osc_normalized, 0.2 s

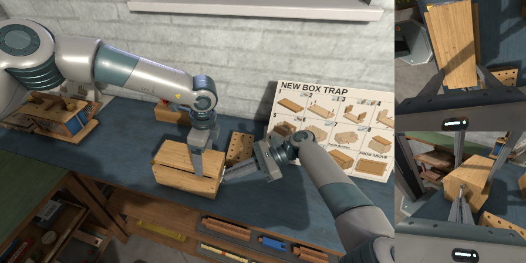R 607 -242 53, -31 80 -51, 93 36 1, 6. L 604 -161 113, 0 0 -100, 100 -2 0, 94. Base. Camera 228 -278 636, 67 24 -70, 30 -95 -4

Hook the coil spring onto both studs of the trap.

[0.006, 0.000, 0.001, 0.000, 0.000, 0.000, 1.00, 0.000, 0.000, 0.000, 0.000, 0.000, 0.000, -0.32, 0.000, 0.000, 0.000]
